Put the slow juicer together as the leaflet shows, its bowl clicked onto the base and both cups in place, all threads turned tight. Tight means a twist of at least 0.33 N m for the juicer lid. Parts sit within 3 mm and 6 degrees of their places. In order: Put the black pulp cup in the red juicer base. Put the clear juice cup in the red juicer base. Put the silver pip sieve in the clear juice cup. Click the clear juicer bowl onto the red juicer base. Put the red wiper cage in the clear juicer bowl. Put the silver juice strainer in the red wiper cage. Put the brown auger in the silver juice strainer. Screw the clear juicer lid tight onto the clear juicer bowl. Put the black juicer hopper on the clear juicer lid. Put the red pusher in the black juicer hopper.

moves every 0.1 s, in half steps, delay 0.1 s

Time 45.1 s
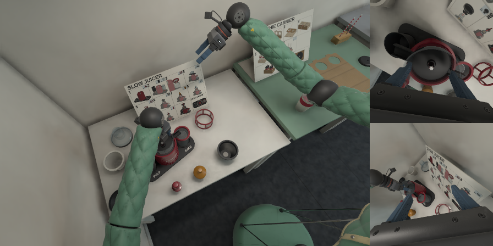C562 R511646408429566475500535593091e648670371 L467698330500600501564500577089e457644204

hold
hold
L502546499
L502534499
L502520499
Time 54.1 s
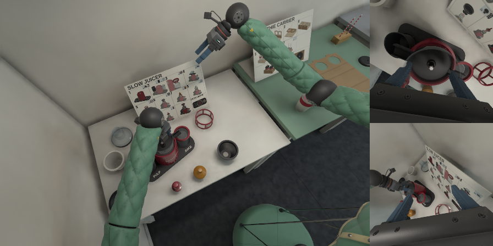C562 R510647408429566475500536593091e649671371 L467698330500600501564500577089e457644203

L503492500500500500490
hold
L502496499500500500495
hold
hold
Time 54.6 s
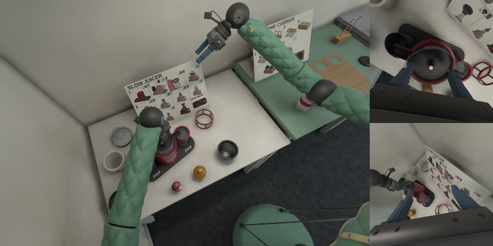C562 R510647408429566475500536593091e649671371 L467698330500600501564499577074e456644203

hold
R504498499500500500496 L504494499
R506514492502502493500 L504476499
R510536481504502486500 L503454500
R514562470507504478500 L500432503501498502500
R515580463509504471500 L495418507503494500500
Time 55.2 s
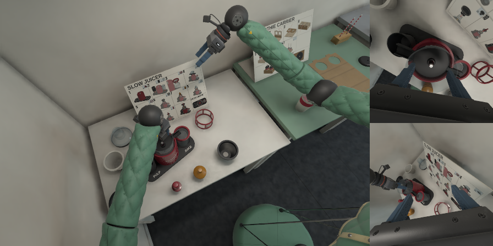C562 R511651406433570477503534594091e650671371 L467693330500600501564499577074e456642203

R517588462508504467500e493508492 L482420519510484499500
R517590459508506467496e488510489 L469430532517476498500
R516590457508506467500e487508491 L465438536519472497500
R518588460508504467496e484506490 L463440537518470500500
R520590459510504465500e480506489 L463440537520468501500
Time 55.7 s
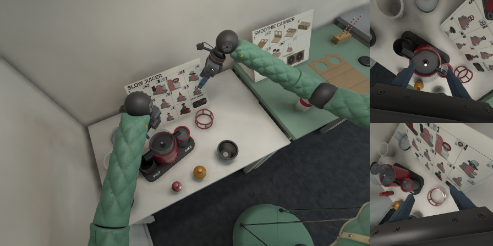C562 R515676396456589486517523596083e652674369 L461674337500599512550490586074e454636205

R519588457510504465496e477506488 L463440537521470500500
R519588457509506468500e473508487 L462442536520470499500
R518588460509506468496e470510484 L462442536520470499500
R517588464509504471500e467512481 L462440536520472499500
R514588467507502475496e468516478 L460442537520470499500
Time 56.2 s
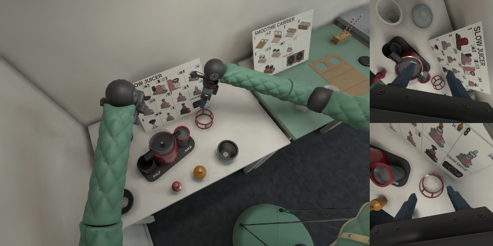C562 R519702384486599496527508596071e648677366 L449658347495595529523473593074e454633207

R511572480504502483500 L462440538521470500500
R508548491502502493496 L462440536520470501500
R505524496500500497500 L462438536521470500500
R503504497500500500496 L462438536520470499500
L461440534520470499500
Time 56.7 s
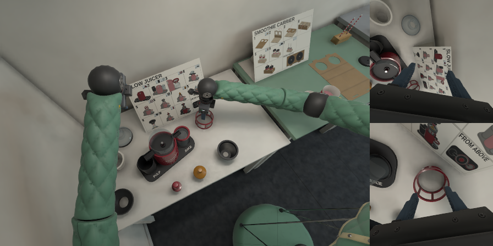C562 R521719380500600500529500596063e646681362 L438643357486588544496455589074e454631212

R502496499500500500497 L461440534521470500500
L461440534520470501500e510498545
L462442533518472500500e511498549
L471454525516478500500
L480464517511484501500
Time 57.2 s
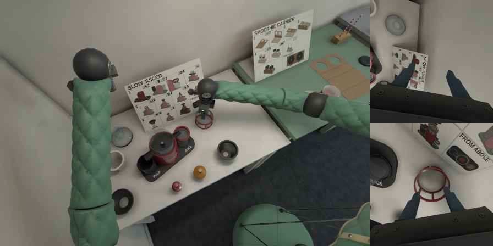C562 R521719379500600500529500596056e646681362 L426628367473580554472440575074e455628219

L491478508506490500500
hold
hold
hold
hold
hold
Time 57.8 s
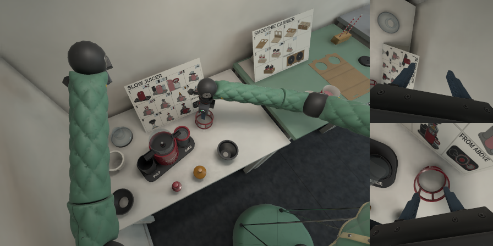C562 R521719379500600500529500596056e646681362 L422623369468577555466436569074e455627222

L506496500
hold
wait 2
R503520500
R504542502
R504550502
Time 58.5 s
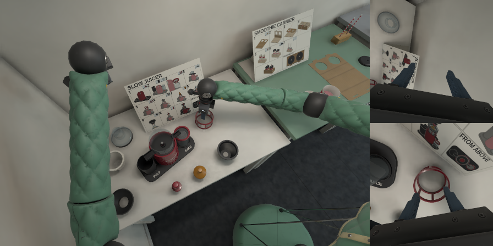C562 R521721380500600500529500596056e646681362 L423623369468577555466436569074e455627222

R503542500
R503526497 L504496499
R502510499501500502525
hold
R503500500
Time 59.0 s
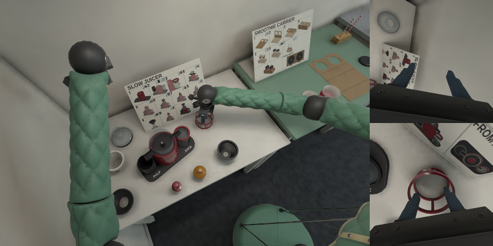C562 R521731380500600500529500596056e647684360 L423623369468577555466436569074e455627222

hold
hold
hold
hold
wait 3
R503476500501492502500
